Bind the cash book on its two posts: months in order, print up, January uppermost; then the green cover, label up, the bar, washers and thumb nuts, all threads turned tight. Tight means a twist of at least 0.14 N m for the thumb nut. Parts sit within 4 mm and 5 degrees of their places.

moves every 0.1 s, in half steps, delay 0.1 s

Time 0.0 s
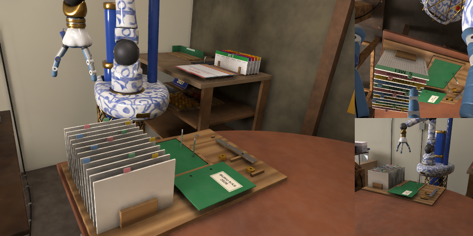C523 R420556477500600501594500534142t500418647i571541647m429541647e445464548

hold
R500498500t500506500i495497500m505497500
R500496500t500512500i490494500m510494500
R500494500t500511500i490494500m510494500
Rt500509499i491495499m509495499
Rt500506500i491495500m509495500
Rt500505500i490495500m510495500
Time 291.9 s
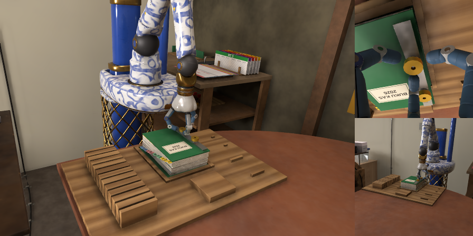C523 R512606476500600500599500489040t500472633i525514632m476514632e494468498

R500500500498382499500
R500500500498382499500e480502489
R500498500500382500500t500505500i498499500m502499500
R500498500500382500500t500507500i496498500m504498500
R501500498500382500500i496498500
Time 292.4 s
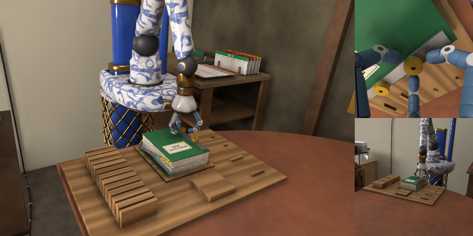C523 R512606476500600500557500582039t500473633i524514632m476514632e488468494

R501500498498384499500t500504500i496498500m504498500
R500500500498390499500i496498500m504497500
R499500502500432500500t500502500i496498500m504497500
Rt500498500i496498500m504497500
Ri496498500m504498500
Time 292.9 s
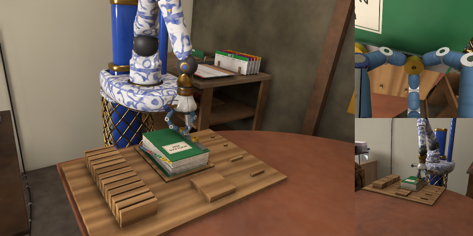C523 R512607475500600500468500595026t500479633i519511633m482510633e481470490

Rt500500499i499500500m501500500
Rt500504498i496498497m504498497
Rt500508496i492495494m508496494
R500500500500508500500t500509496i489494493m511494493
R500498500500546500500t500507496
R502498501500588500500
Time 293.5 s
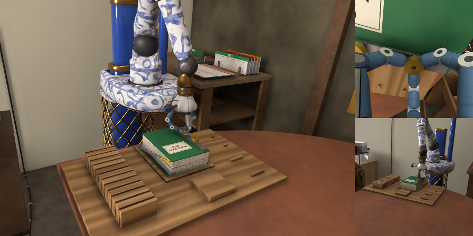C523 R512607476500600500470500595022t500480632i517509632m484509632e481470490

R502498501500610500500m509495494
R502498501500614500500
R502498501500614500500
R502498501500614500500
R503498499500614500500
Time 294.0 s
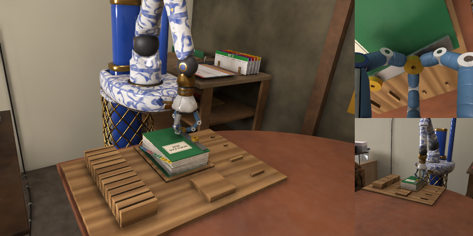C523 R512607476500600500557500582021t500480632i517509632m485508632e488468494

R503498499502614501500
R503498499500614500500
R503500499500614500500
R503498499500614500500
R503498499500614500500
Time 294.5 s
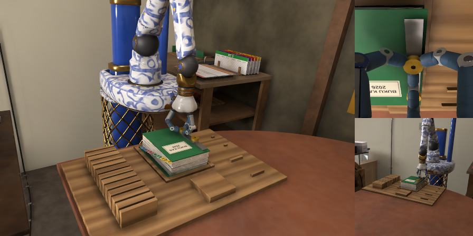C523 R512607475500600500600500493021t500480632i516508632m485508632e495468498

R501500498500614500500
R501500498500614500500
R501498498501614498500t500508496i490497494m509497495e530502519
R501498498501614498500
R501500498500614500500
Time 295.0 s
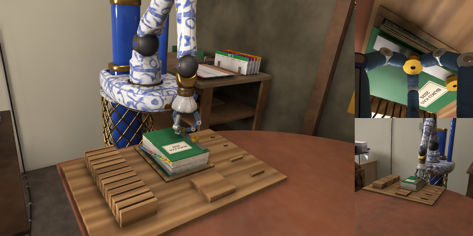C523 R512607475500600500545500411021t500480632i516508632m484508632e501468502

R501500498500614500500
R501498498500614500500
R501500498500614500500
R501500498500616500500i491495494m511497494
R500498500500614500500
